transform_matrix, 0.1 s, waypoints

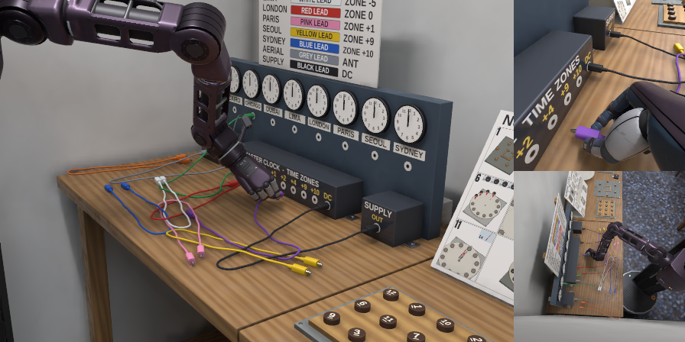R 271 -590 29, 51 -36 -78, -73 -66 -17, 3, tips 13 28 104, 13 49 105, 6 37 53, -8 35 47, -18 35 43. Base. Camera -995 -724 492, 94 13 -31, 13 -99 0
matrix: 0.455 -0.732 0.507 0.271 -0.659 -0.660 -0.360 -0.590 0.598 -0.171 -0.783 0.029; gripper: 0.003; thumb: 0.013 0.028 0.104; index: 0.013 0.049 0.105; middle: 0.006 0.037 0.053; ring: -0.008 0.035 0.047; little: -0.018 0.035 0.043
base: 0.000 0.000 0.000

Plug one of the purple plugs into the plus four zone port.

matrix: 0.437 -0.749 0.498 0.277 -0.673 -0.640 -0.372 -0.596 0.597 -0.172 -0.783 0.030; gripper: 0.000; thumb: 0.014 0.035 0.102; index: 0.014 0.042 0.103; ring: -0.008 0.036 0.047
